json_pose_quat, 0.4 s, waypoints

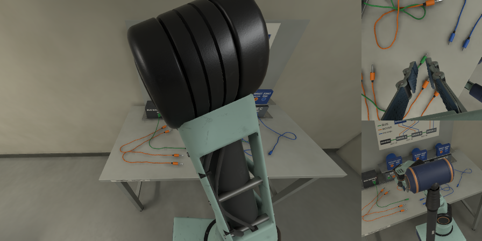R 460 116 139, 20 -20 -96, -71 -70 0, 22. Base. Camera 3 139 663, 74 3 -67, 4 -100 0
{"arm": {"position": [0.460, 0.116, 0.139], "rotation": [0.055, 0.914, -0.381, 0.132], "gripper": 0.022}, "base": [0.000, 0.000, 0.000]}

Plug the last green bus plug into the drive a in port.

{"arm": {"position": [0.467, 0.116, 0.096], "rotation": [0.090, 0.764, -0.629, 0.110]}}
